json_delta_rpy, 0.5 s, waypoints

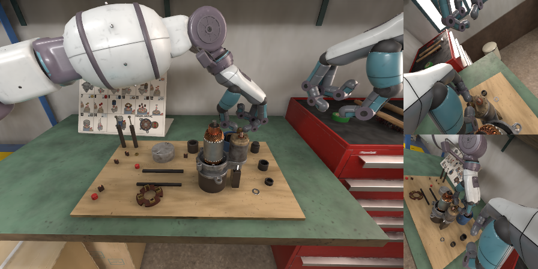R 570 -239 297, 0 0 -100, 84 54 0, 7, tips 24 39 134, 26 78 136, 9 54 93. L 677 -90 196, 0 8 -100, -4 100 8, 3, tips 24 -41 133, 27 -75 135, 9 -55 82. Base. Camera 256 3 437, 86 2 -52, 2 -100 0

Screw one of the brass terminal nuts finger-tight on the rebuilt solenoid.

{"right": {"position": {"x": 0.2, "y": -0.7, "z": 0.2}, "thumb": {"thumb_x": 0.1, "thumb_y": 0.0, "thumb_z": 0.0}, "index": {"index_x": -0.1, "index_y": -0.1, "index_z": -0.1}, "middle": {"middle_x": 0.0, "middle_y": 0.0, "middle_z": 0.2}}, "left": {"position": {"x": 0.5, "y": 1.8, "z": 1.2}, "rotation": {"roll": -1.5, "pitch": -2.7, "yaw": 34.7}, "grip": 0.03, "thumb": {"thumb_x": 0.0, "thumb_y": 0.8, "thumb_z": 0.0}, "index": {"index_x": -0.6, "index_y": -0.3, "index_z": -0.2}, "middle": {"middle_x": 0.0, "middle_y": 0.1, "middle_z": 7.5}}, "base": {"forward": 0.0, "left": -0.1, "turn_left": 0.0}}
